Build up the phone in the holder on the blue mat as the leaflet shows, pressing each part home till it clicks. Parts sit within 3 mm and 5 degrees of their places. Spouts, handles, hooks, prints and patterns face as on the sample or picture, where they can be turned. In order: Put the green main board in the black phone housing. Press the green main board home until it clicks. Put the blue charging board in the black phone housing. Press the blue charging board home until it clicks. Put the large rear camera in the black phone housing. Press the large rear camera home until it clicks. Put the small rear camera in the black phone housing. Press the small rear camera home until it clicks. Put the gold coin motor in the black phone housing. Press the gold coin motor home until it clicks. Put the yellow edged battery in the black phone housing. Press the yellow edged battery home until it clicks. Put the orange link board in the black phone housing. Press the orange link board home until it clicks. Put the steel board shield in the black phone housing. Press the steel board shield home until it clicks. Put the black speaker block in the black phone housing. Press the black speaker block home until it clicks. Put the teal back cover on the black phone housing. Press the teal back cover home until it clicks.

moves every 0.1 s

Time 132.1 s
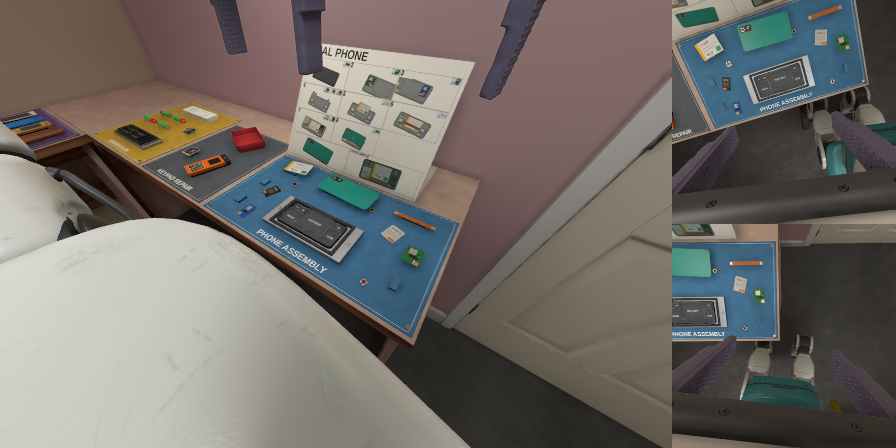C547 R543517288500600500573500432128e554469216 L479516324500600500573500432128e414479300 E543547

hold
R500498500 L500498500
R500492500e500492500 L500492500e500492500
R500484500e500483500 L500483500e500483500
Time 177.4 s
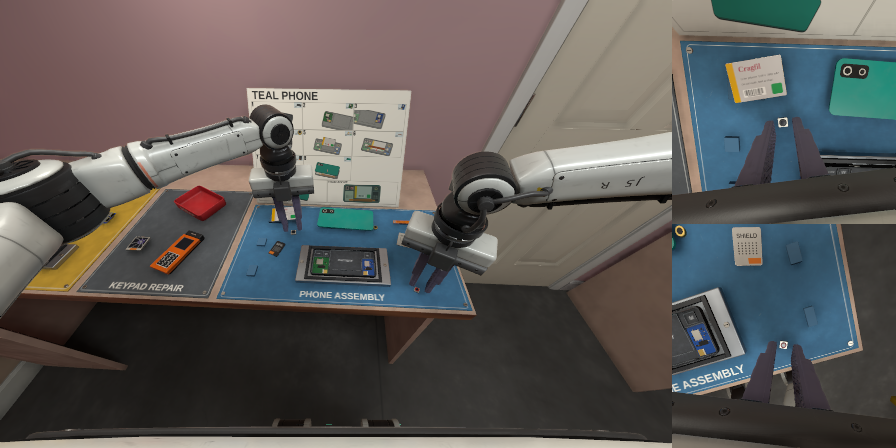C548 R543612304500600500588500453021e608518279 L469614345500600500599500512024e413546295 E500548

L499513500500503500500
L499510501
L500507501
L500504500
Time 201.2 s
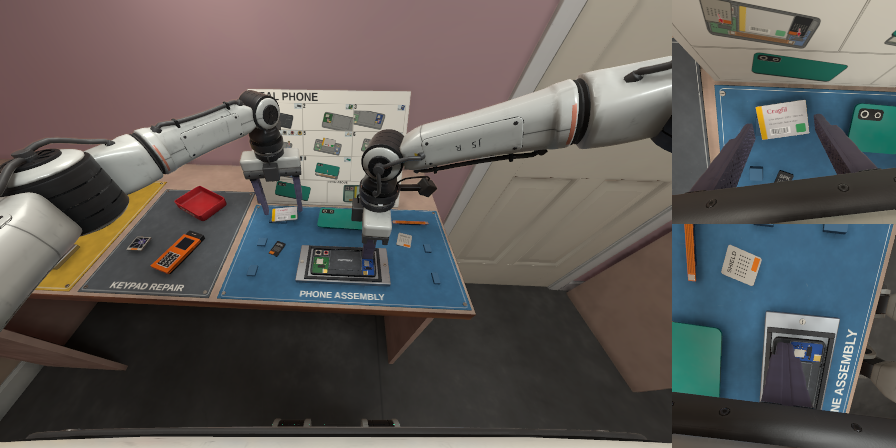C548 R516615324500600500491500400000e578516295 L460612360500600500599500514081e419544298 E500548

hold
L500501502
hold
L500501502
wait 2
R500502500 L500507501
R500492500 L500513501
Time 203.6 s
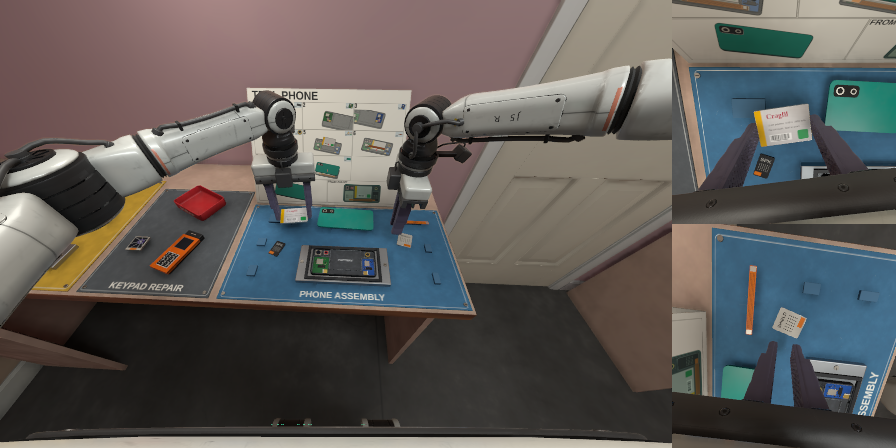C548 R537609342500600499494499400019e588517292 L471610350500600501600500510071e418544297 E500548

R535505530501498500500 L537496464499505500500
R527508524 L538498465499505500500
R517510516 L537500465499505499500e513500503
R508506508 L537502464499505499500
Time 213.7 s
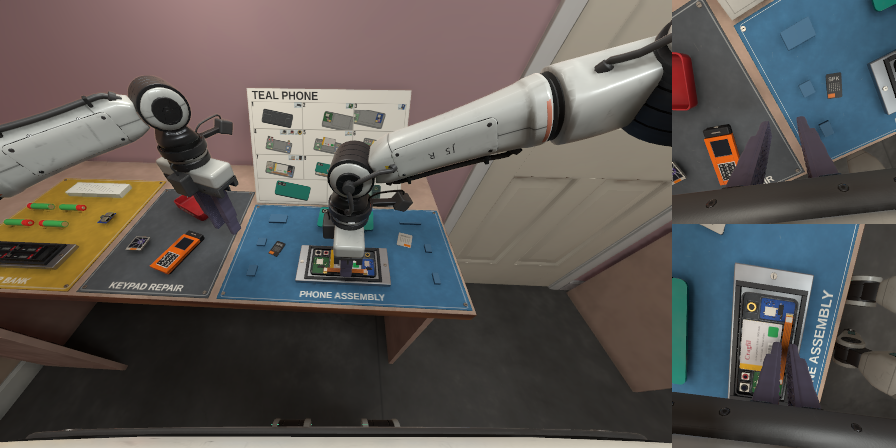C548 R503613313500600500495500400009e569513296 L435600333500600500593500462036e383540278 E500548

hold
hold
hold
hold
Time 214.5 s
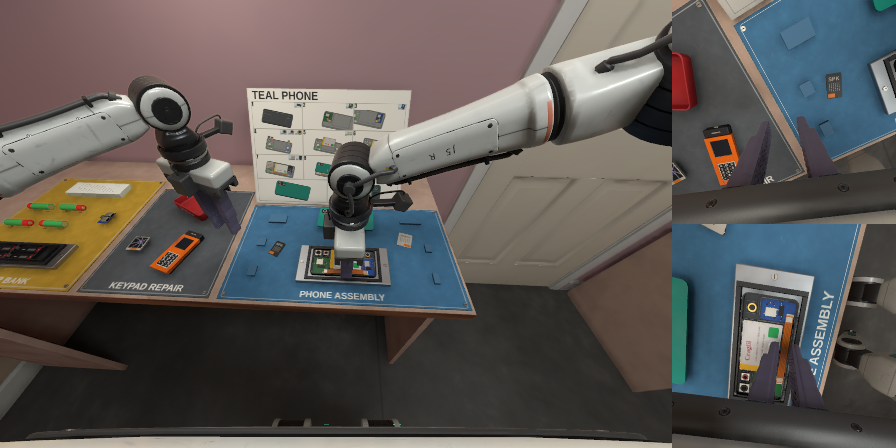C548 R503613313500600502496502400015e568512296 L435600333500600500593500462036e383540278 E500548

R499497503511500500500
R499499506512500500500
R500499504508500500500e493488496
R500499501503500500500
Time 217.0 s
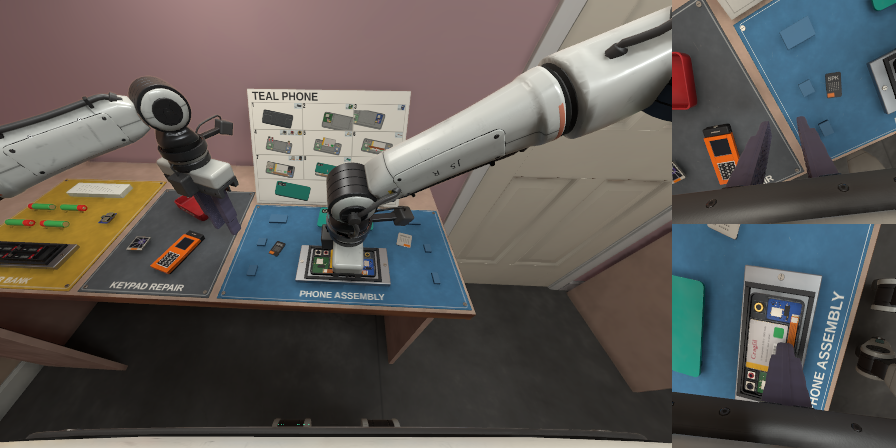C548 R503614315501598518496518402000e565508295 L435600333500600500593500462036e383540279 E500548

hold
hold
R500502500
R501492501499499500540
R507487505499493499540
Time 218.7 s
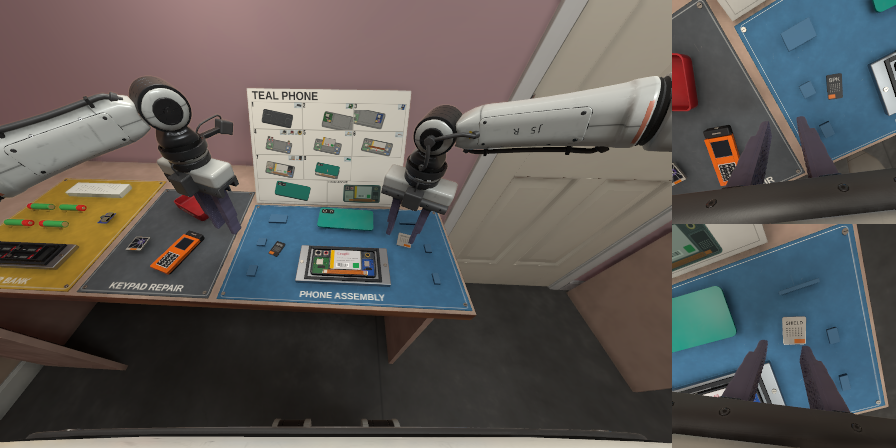C548 R539610336500600502590501456045e594518289 L435600333500600500593500462036e384540278 E500548

R514508509498486499500
R507506505500493500500
R503502501500498500500
hold
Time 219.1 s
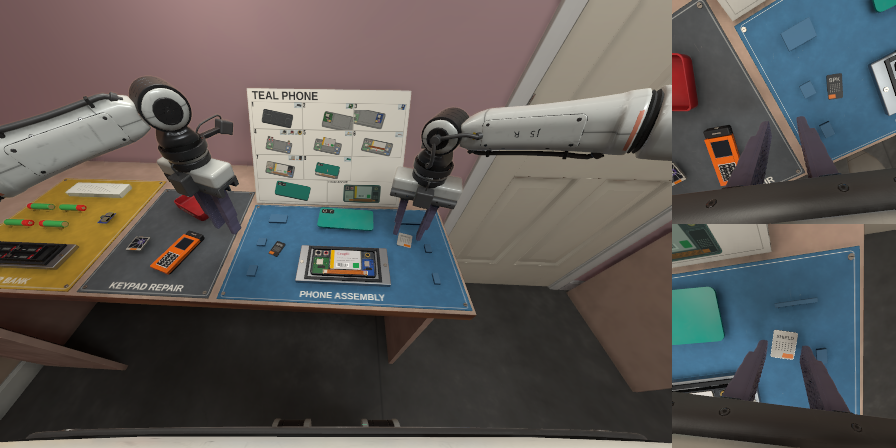C548 R543612339500600500595500468045e594521290 L435600333500600500593500462036e384540278 E500548

hold
hold
hold
R499510501
R499519501
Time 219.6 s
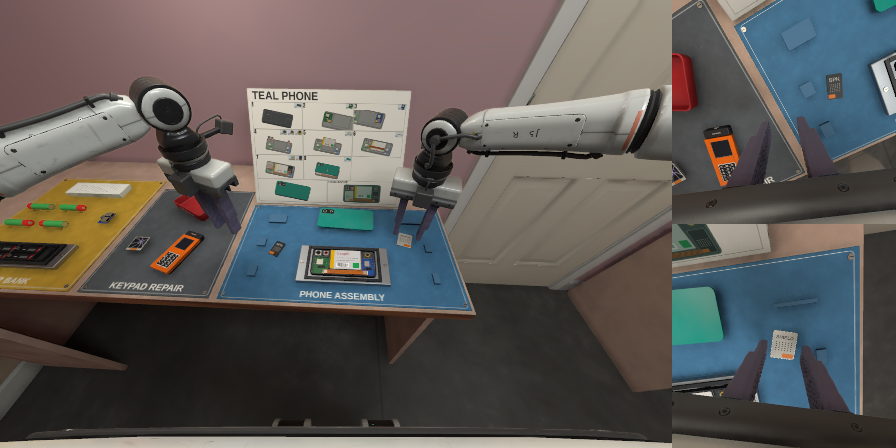C548 R543614339500600500595500468045e594522290 L435600333500600500593500462036e384540278 E500548

R500518500
R500511500
R500505500
hold
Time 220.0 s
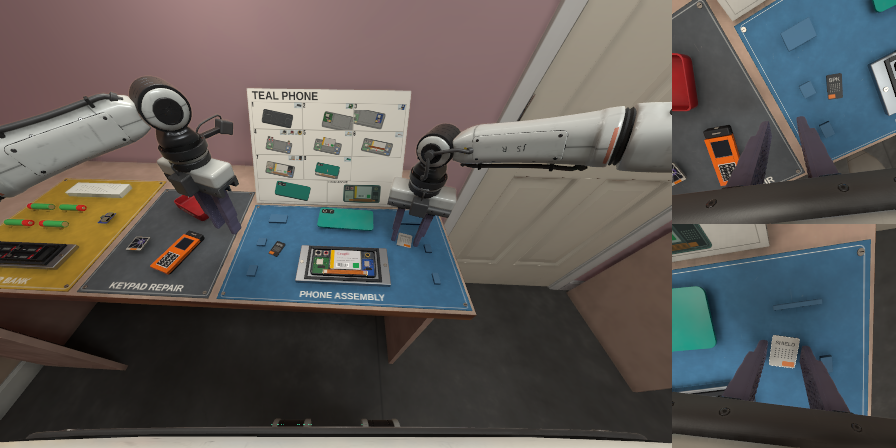C548 R543619339500600500595500468045e593524291 L435600333500600500593500462036e384540278 E500548

R500501500501500500486
hold
hold
hold
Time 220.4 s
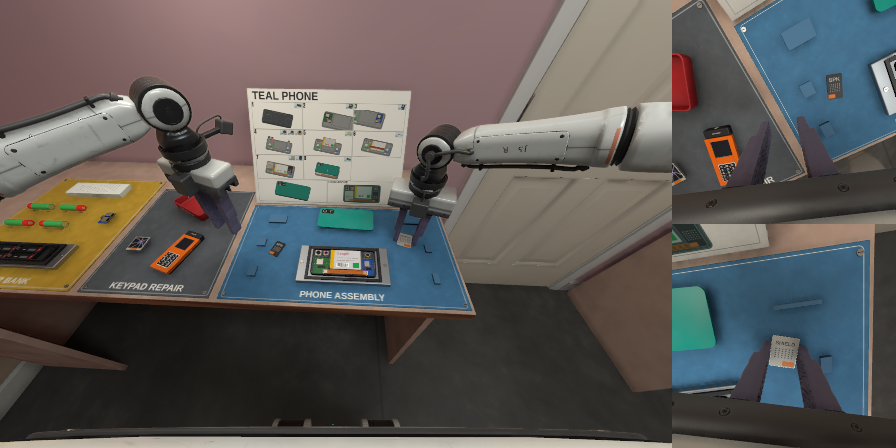C548 R543619339500600500595500468035e594524291 L435600333500600500593500462036e384540278 E500548

hold
R500498500500500500495
R498494500
R492486497500498500500
R483482493500497500500
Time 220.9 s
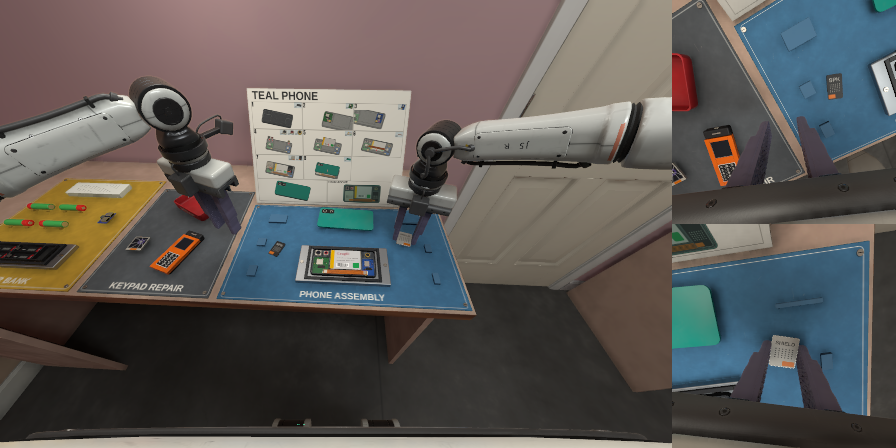C548 R541616338500600500595500469035e593523290 L435600333500600500593500462036e384540278 E500548

R469483488500495500500e484487505
R458487484499494500500e476488508
R453490482499493500500e472491509
R452494481500493500500
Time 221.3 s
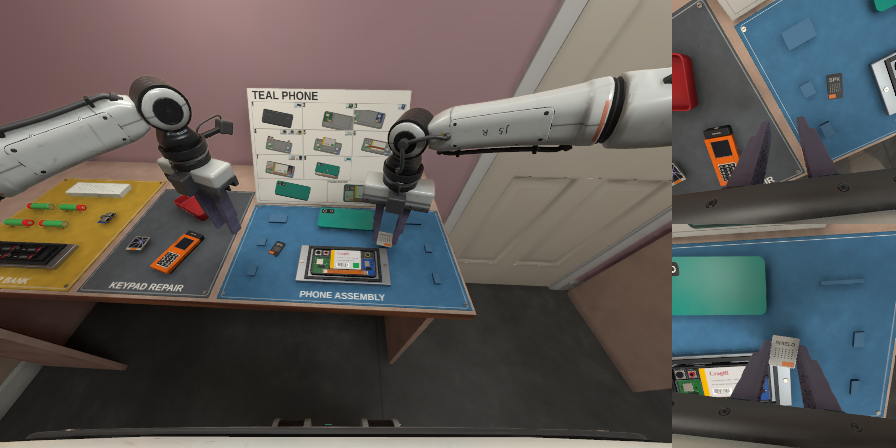C548 R525610332500600500597500477035e584518293 L435600333500600500593500462036e384540278 E500548

R452496481500493500500
R452498481500493501500
R452501482500493501500
R453503482500493501500
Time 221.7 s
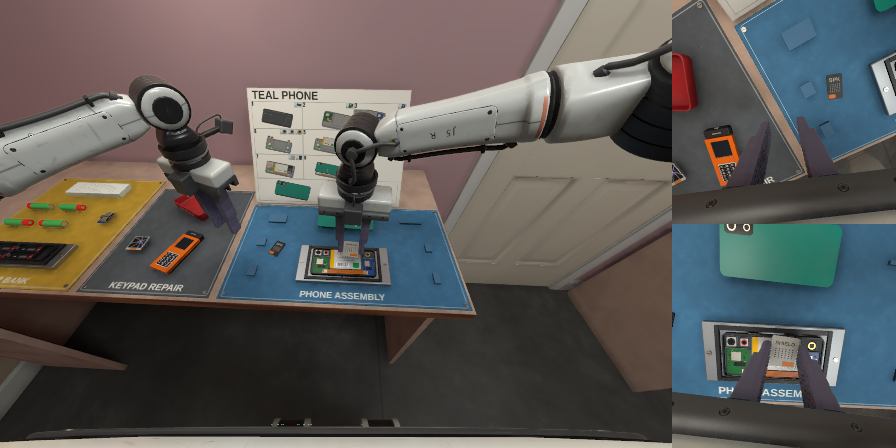C548 R504609323500600500599500488035e569517297 L435600333500600500593500462036e384540278 E500548

R459505484500494500500
R468507488500495500500e472502502
R481508493500497501500
R492508497
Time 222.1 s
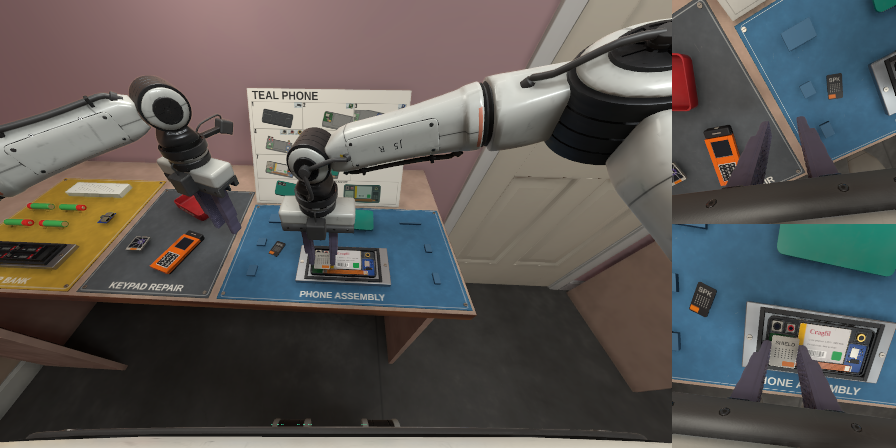C548 R490612318501600500600499495035e557519298 L435600333500600500593500462036e384540278 E500548

R498505499
R500502500500499500500
hold
R500500500500500500500
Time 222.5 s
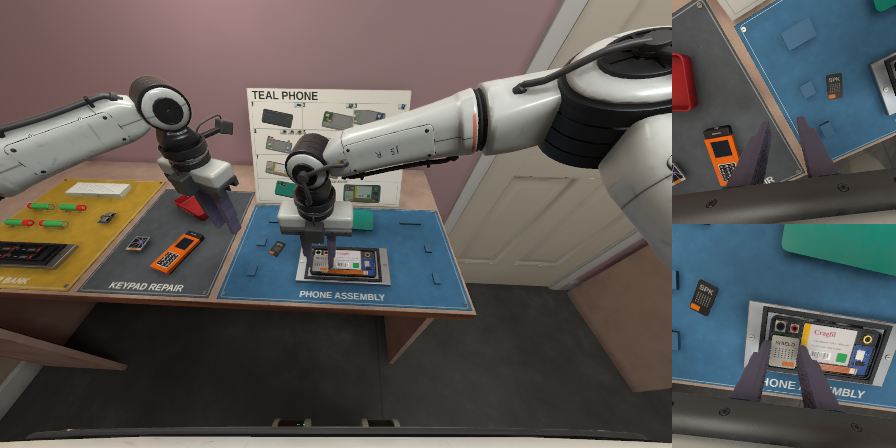C548 R489613317500600500600500496035e557520299 L435600333500600500593500462036e384540278 E500548

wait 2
R499501500
hold
R500501500500501500510
R501500500500501500506
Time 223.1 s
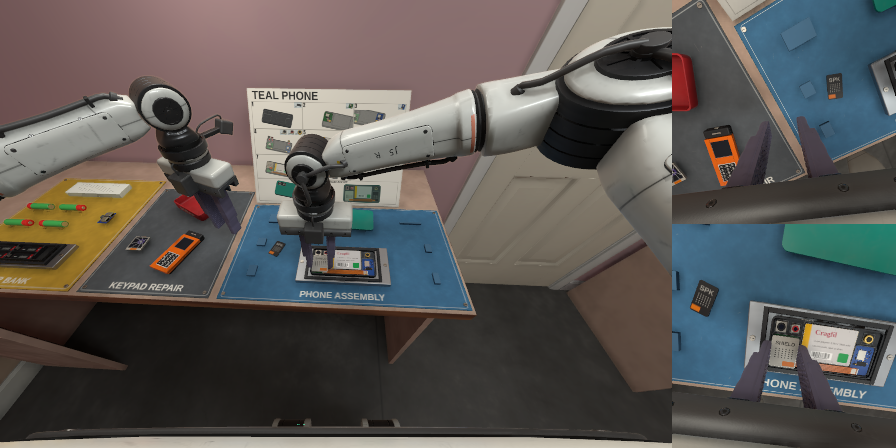C548 R489614317500600500600500495035e556520299 L435600333500600500593500462036e384540278 E500548

R500500500500500500500
R500500500
hold
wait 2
R500498500
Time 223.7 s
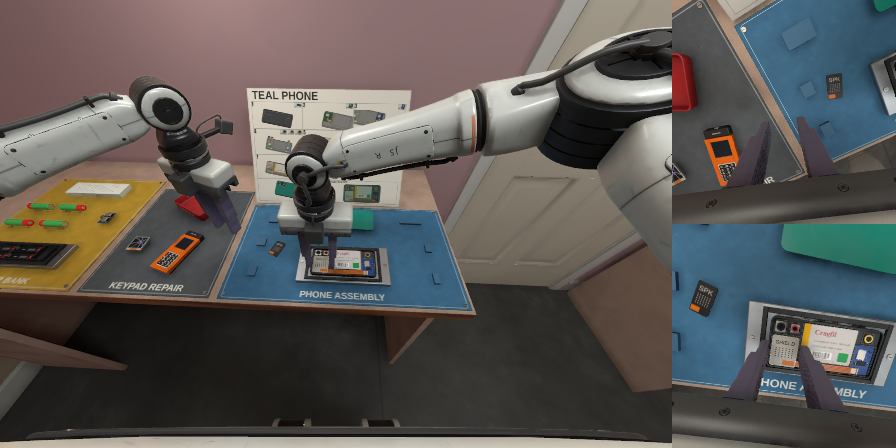C548 R489614317500600500600500495041e556520299 L435600333500600500593500462036e384540278 E500548

R501496500500500500460
hold
hold
hold
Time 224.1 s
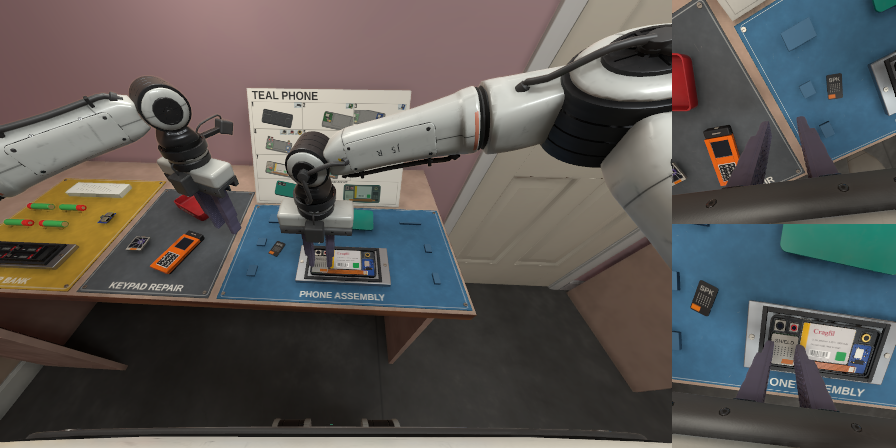C548 R489613317500600500600500495018e557519298 L435600333500600500593500462036e384540278 E500548

hold
hold
hold
R500503500
R500506500
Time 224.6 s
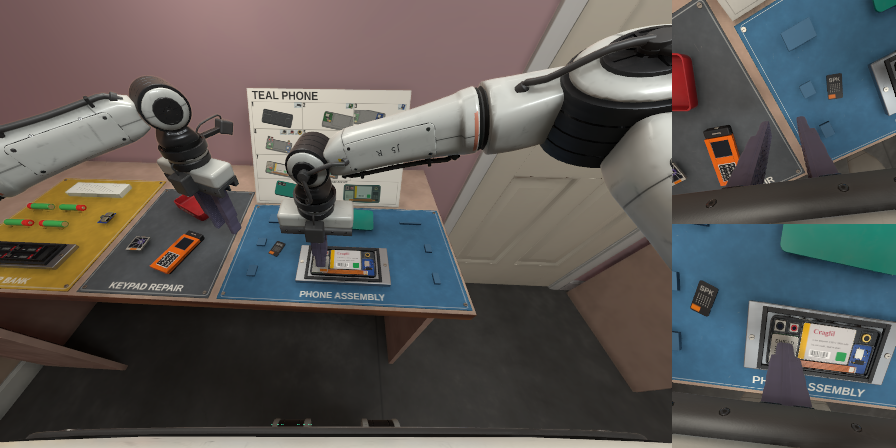C548 R489613317500600500600500495000e557520299 L435600333500600500593500462036e384540278 E500548

R500509500
R500511500
R500512500
hold
hold
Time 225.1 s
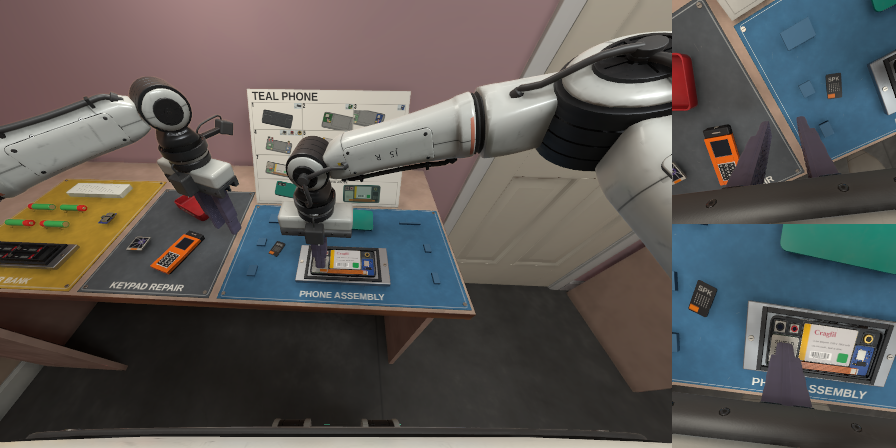C548 R489614318500600500600500495000e556521299 L435600333500600500593500462036e383540279 E500548

R500501500
R502492501500501500540 L501502501
R510487506500507500540 L508506500
R521485511500514500540 L518510498
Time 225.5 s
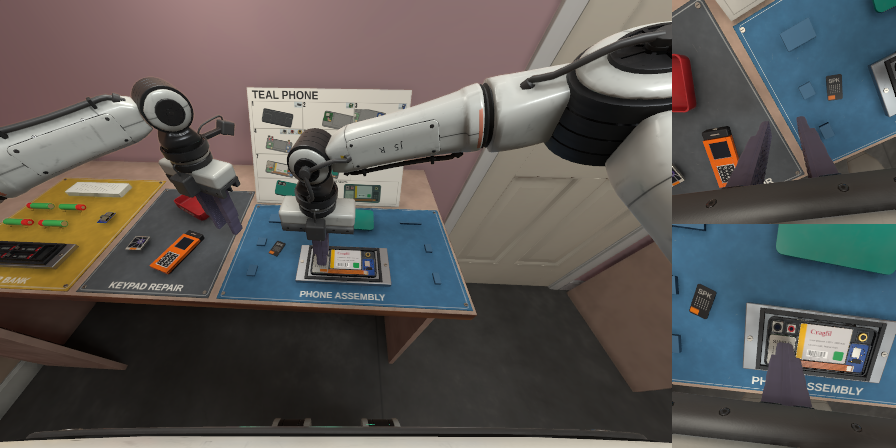C548 R491611318500600500600500491004e559519298 L436601333500600500593500462036e384541279 E500548

R533489517500522500540 L531514498
R541491522500528500540 L539515498
R545492524500530500539e531491493 L540514498e523504518
R545492524500531500500e529492492 L536514498
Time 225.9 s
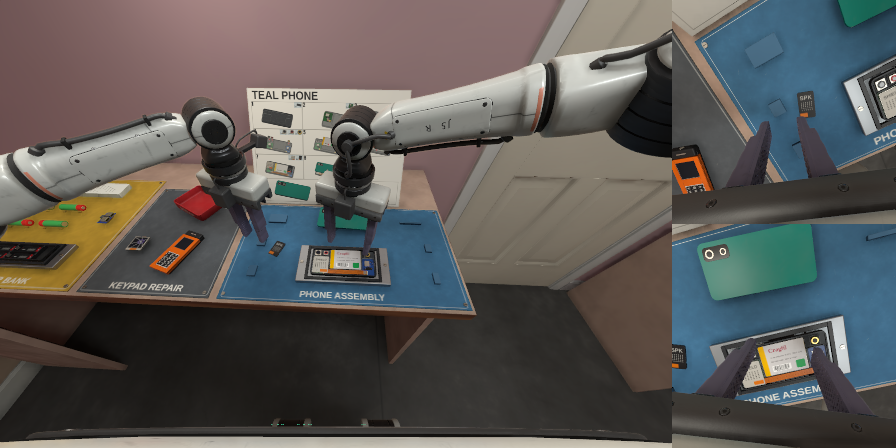C548 R507607327500600500589500454083e571515296 L451607332500600500593500462036e392543285 E500548

R545493524500531500500e527494492 L527514499
R545494524500531500500 L516513499500500500500
R545494524500531499500 L507508499
R545494523500531499500
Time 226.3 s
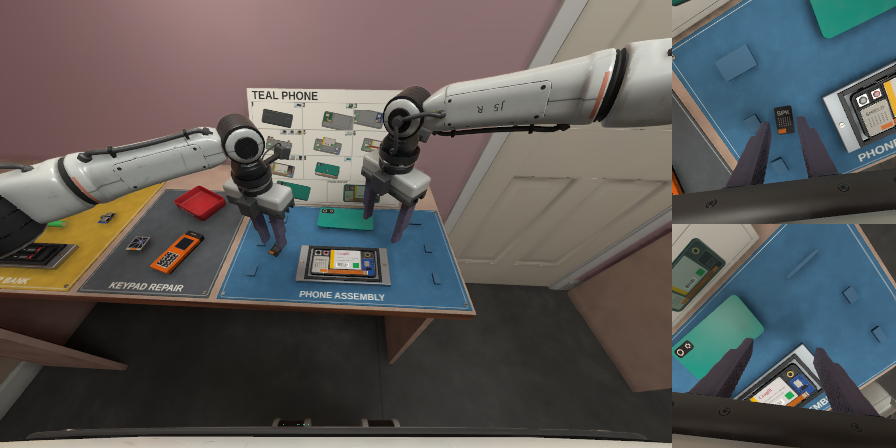C548 R527604338500600500557500418083e583514293 L459613331500600500593500463036e398546289 E500548

R545493524500530500500
R545493524500530500500
R543492523500529499500
R539491521500527499500 L500500500
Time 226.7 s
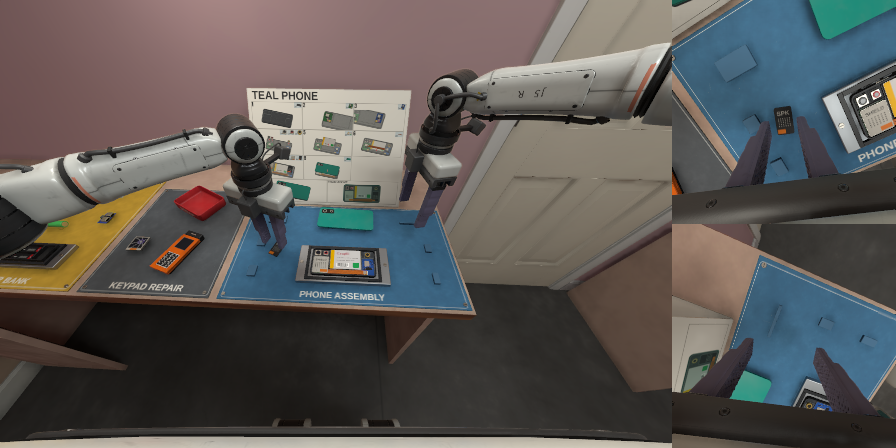C548 R547601349500600500514500401083e590514290 L459612332500600500593500462036e398546289 E500548

R530491516500521500500
R521492511501514500500e502496498
R511495506501506499500
hold
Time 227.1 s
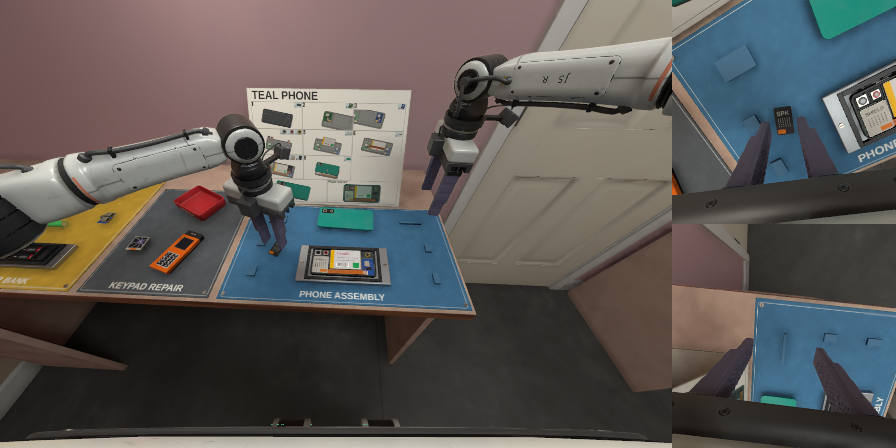C548 R557597354500600500491500400083e591513289 L459612332500600500593500462036e398546289 E500548

R499500500500500500500
R499501500500500500500
hold
R500500500
hold
L500500499
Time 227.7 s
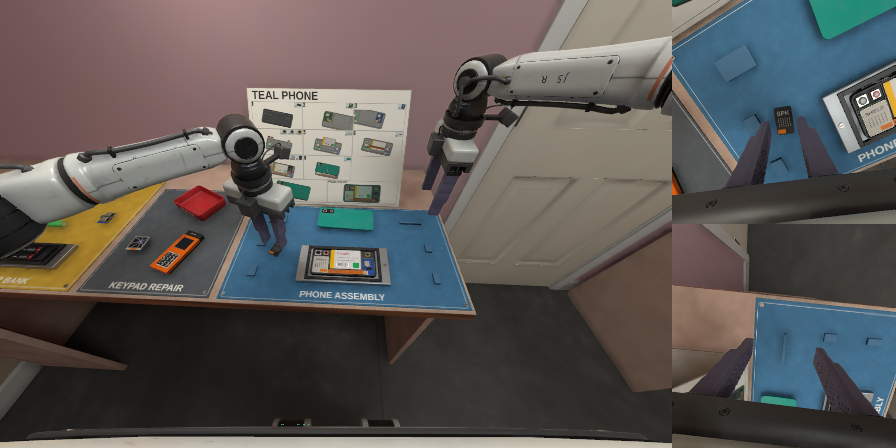C548 R557597354500600500491500400083e591513289 L460612332500600500593500462036e398546289 E500548

hold
L500500499
hold
hold
L500509501
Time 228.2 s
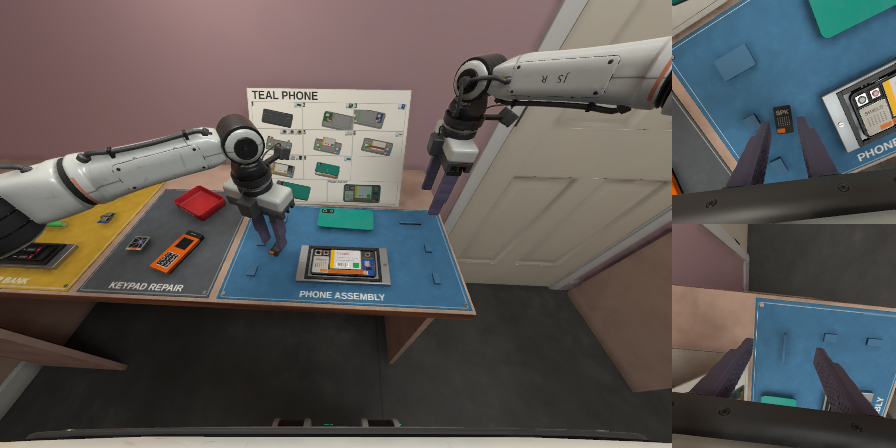C548 R557597354500600500491500400083e591513289 L460613331500600500593500462036e398546289 E500548

L500518501
L501518500
L501511500
L500505500
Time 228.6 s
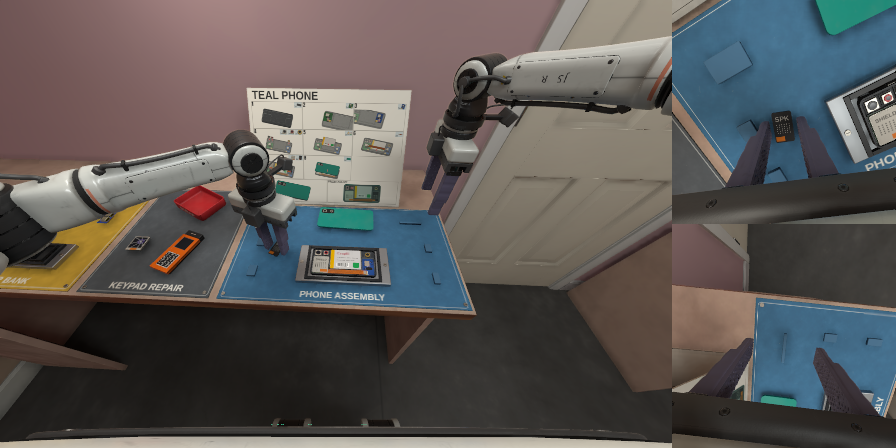C548 R557597354500600500491500400083e591513289 L460619331500600500593500462036e398549288 E500548

hold
hold
L500501500500500500485
hold
hold
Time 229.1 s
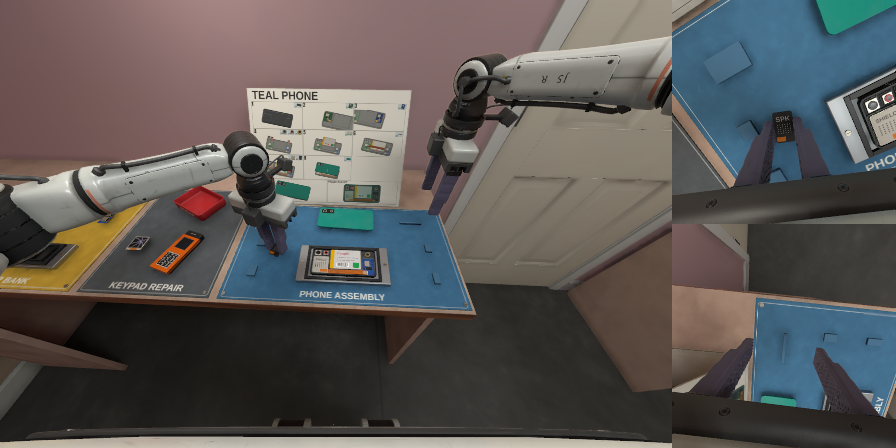C548 R557597354500600500491500400083e591513289 L460619331500600500593500462026e398549288 E500548

hold
hold
L499498500500500500494
L501494500
L509486498500499500500
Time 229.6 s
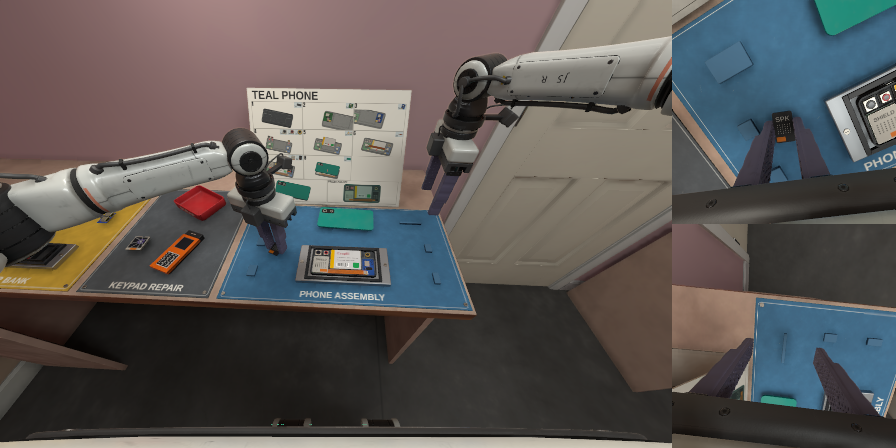C548 R557597354500600500491500400083e591514289 L460617331500600500593500463026e398548288 E500548

L519481495500497500500
L532482492500494500500
L544487488500492500500
L549491486500492500500e534495515
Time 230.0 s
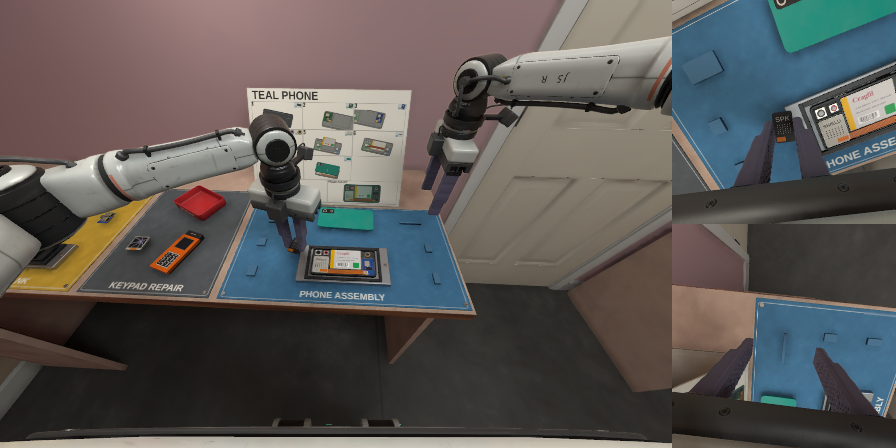C548 R557597354500600500491500400083e591514289 L476610327500600500596500472026e407546293 E500548

L550493486500492500500
L550496486500491500500
L550499486500491499500
L550501487500491499500
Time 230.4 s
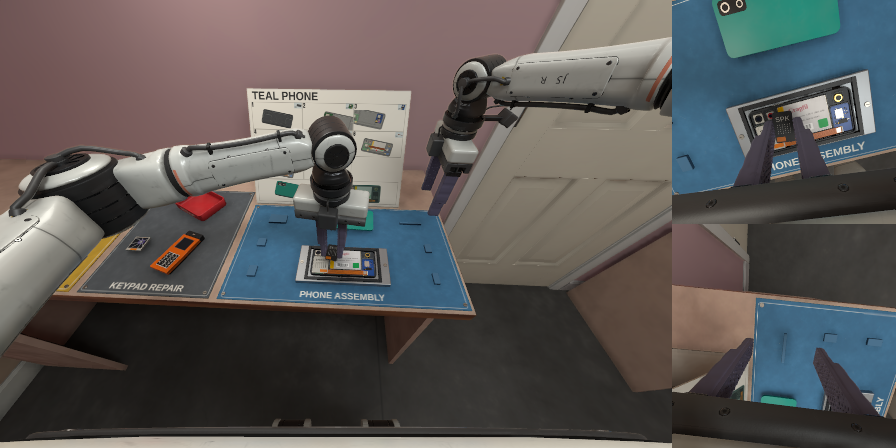C548 R557598354500600500491500400083e591514289 L498609321500600500599500485026e424546298 E500548

L549503487500492499500
L542505488500493500500
L533507491500494500500e530499500
L520508495e517502499
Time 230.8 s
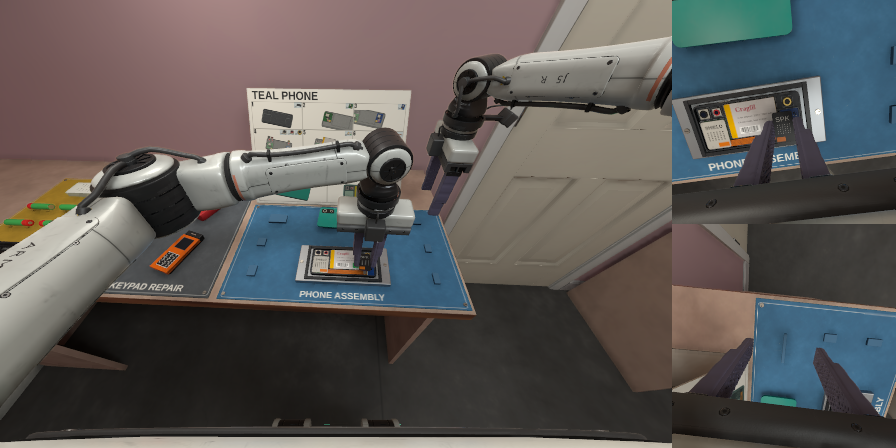C548 R557597354500600500491500400083e591513289 L515611316499600500600501495026e441547299 E500548

L509508498501499499500e506504499
hold
L500502500
hold
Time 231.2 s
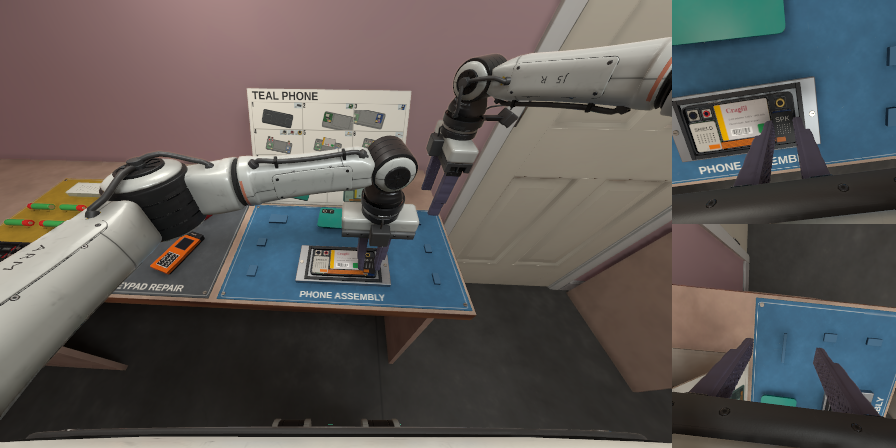C548 R557597354500600500491500400083e591514289 L516614316500600500600500495026e443548299 E500548

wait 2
L500500499
L500501499
L500501500500500500510
L500500500500500500506
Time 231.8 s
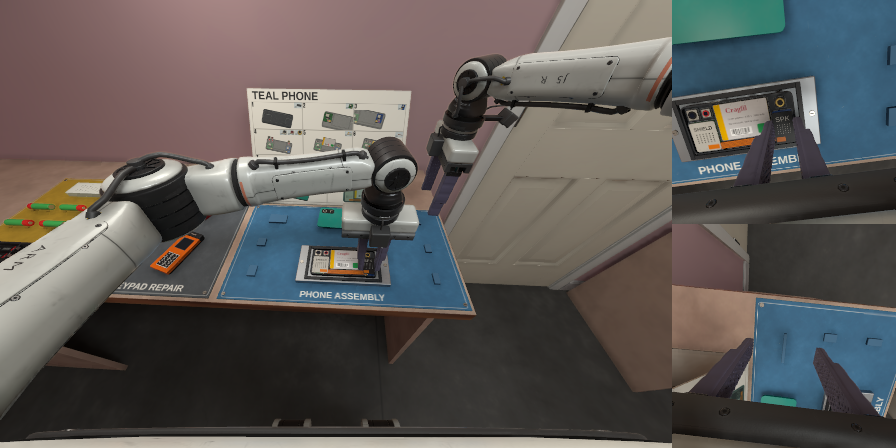C548 R557597354500600500491500400083e591514289 L516614316500600500600500495026e443548299 E500548

L500500500
hold
hold
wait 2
L500498500
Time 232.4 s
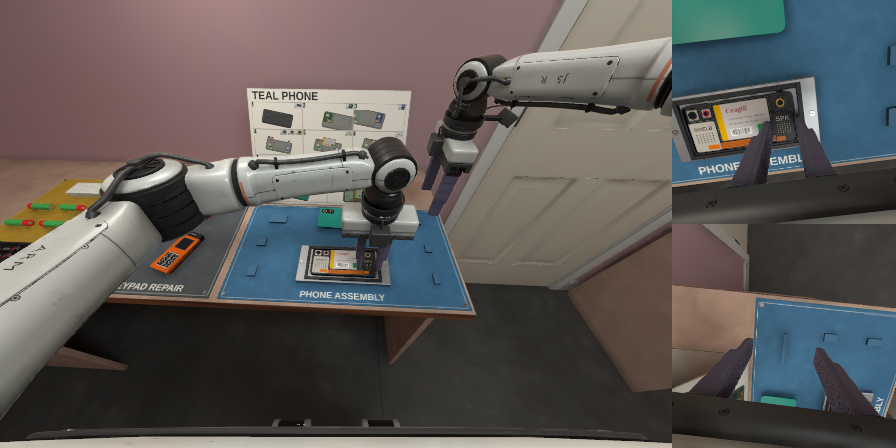C548 R557597354500600500491500400083e591514289 L516614316500600500600500495032e443548299 E500548

L499496501500500500468
hold
hold
hold
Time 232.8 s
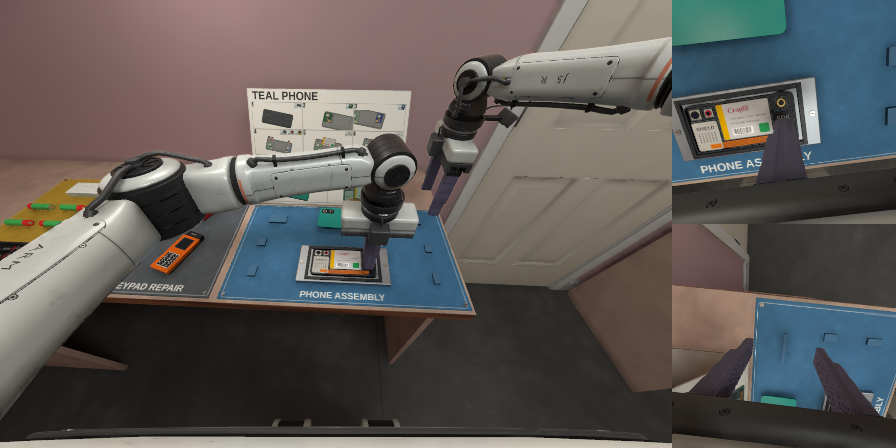C548 R557597354500600500491500400083e591514289 L516613316500600500600500495000e443548299 E500548

hold
L500503500
L500506500
L500508500
L501508500
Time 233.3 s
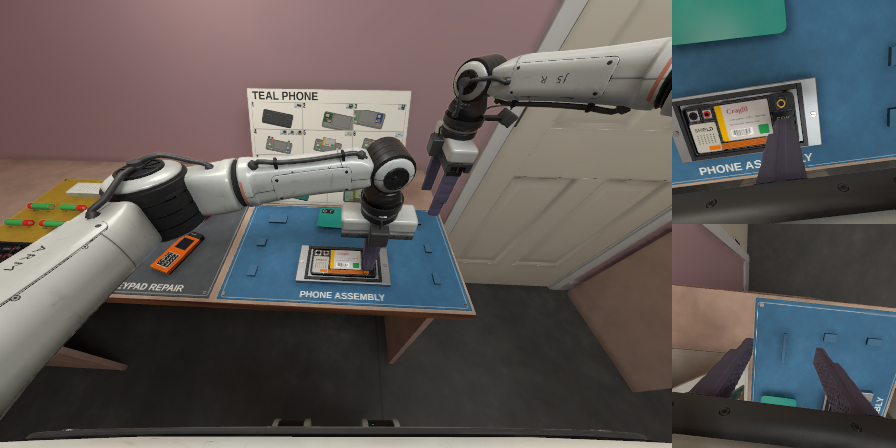C548 R557597354500600500491500400083e591514289 L516614316500600500600500495000e443548299 E500548

L500511500
L500513500
hold
L500513500
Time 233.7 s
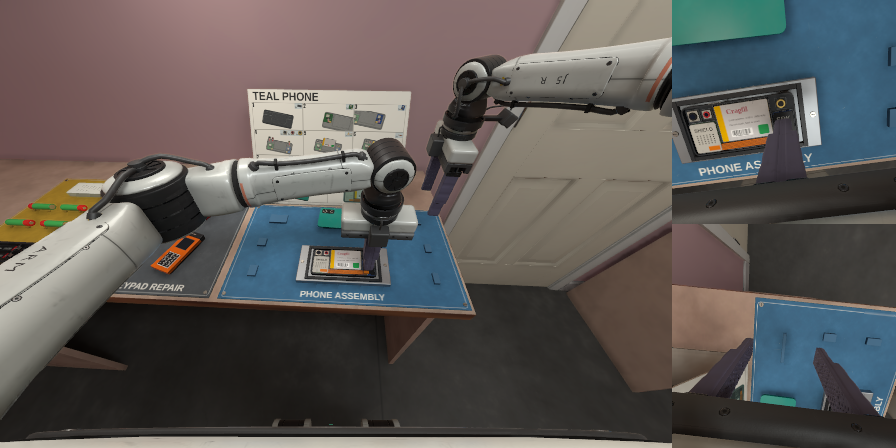C548 R557597354500600500491500400083e591514290 L516614317500600501600500495000e443549300 E500548

hold
hold
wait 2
R501501502
hold
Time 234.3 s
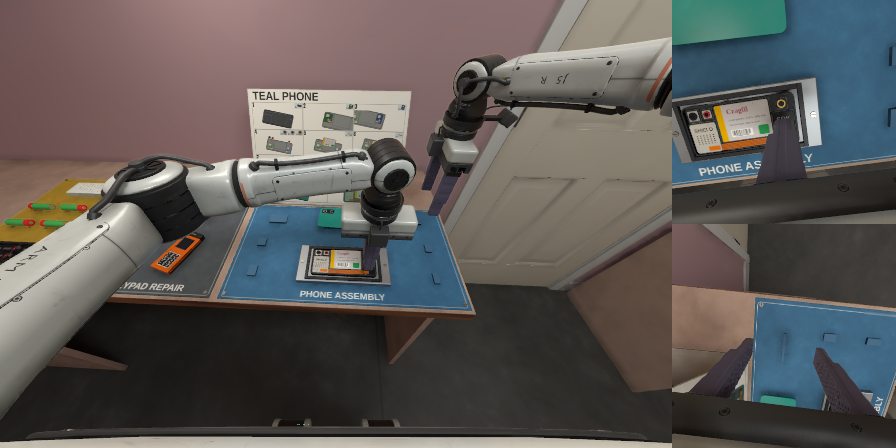C548 R557597354500600500491500400083e591514290 L516614317500600501600500495000e443549300 E500548

hold
hold
R490507502 L501502500
R477513503 L499492500499500500540
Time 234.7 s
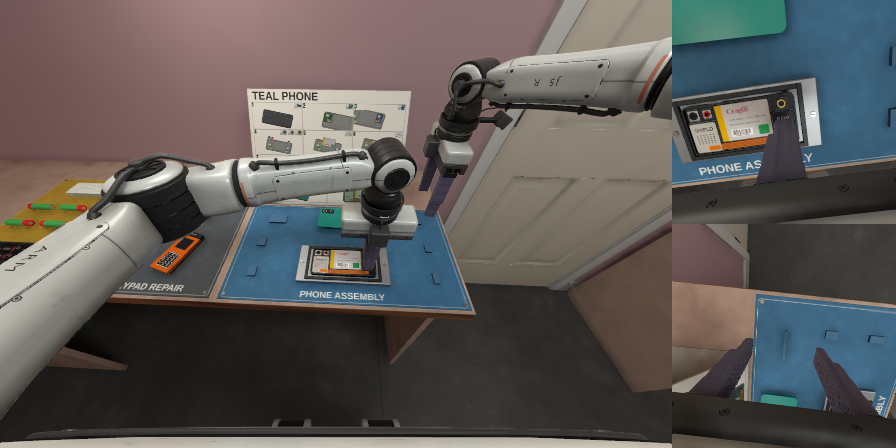C548 R553599354500600500491500400083e590514290 L516614316499600500600501495000e443548299 E500548

R464514503 L491484500500500499540
R454511502 L479482499500500499540
R450510502 L467484499500500500540
R450510503 L457486501500500500522e460491499
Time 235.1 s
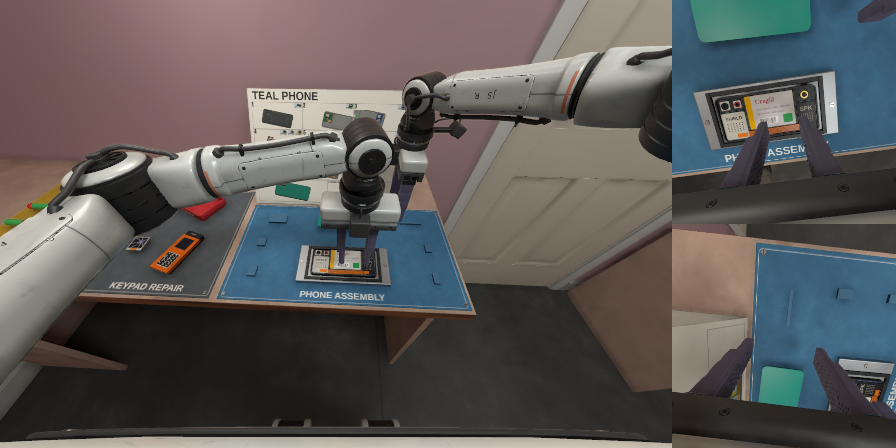C548 R534604355500600500491500400083e578518295 L505606316500600500600500495045e434546299 E500548

R450510503 L452487500
R450510502 L450489499
R452511502 L451490499
R457512502 L451490500
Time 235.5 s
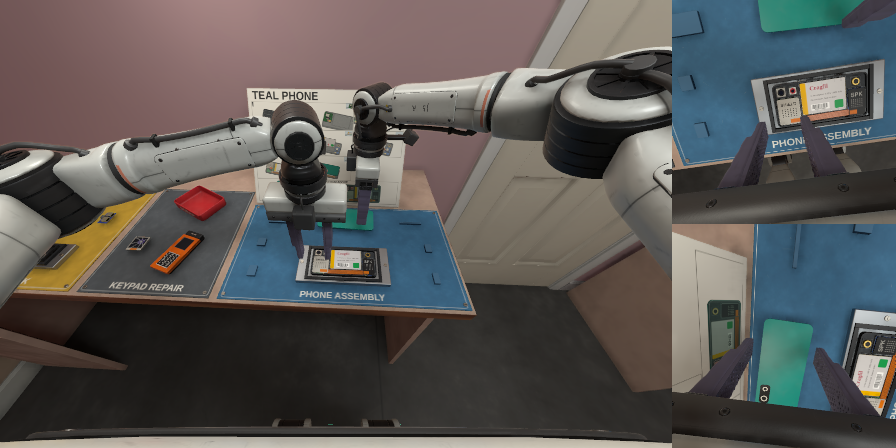C548 R512609356500600500491500400083e560523299 L483601316501600501600499495045e413544296 E500548

R468512502 L451490500
R479511501 L451490500
R489506501 L452489500e462493479
L452489500e466492478
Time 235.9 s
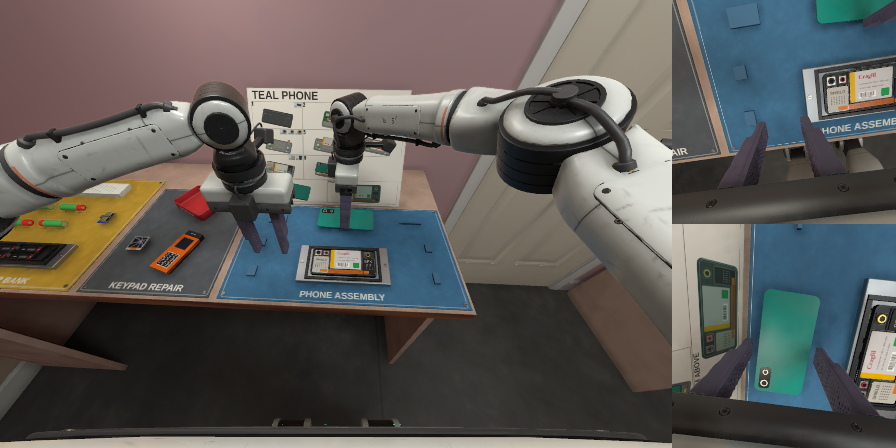C548 R504612356500600500491500400083e550528300 L462596316501600500600499495045e395541287 E500548

L454488499e469493477
R501500500 L459487499e472493477
L469487500
L480488500
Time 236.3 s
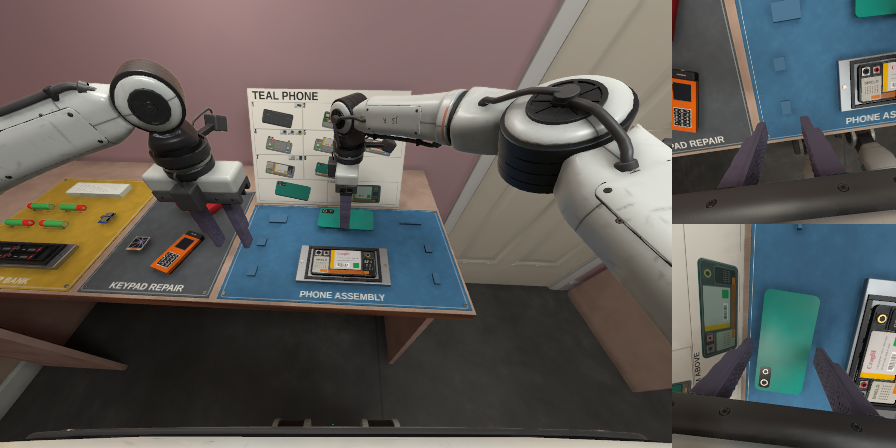C548 R504612356500600500491500400083e551528300 L446591315501600500600499495045e383539277 E500548

L491493500
hold
hold
hold
hold
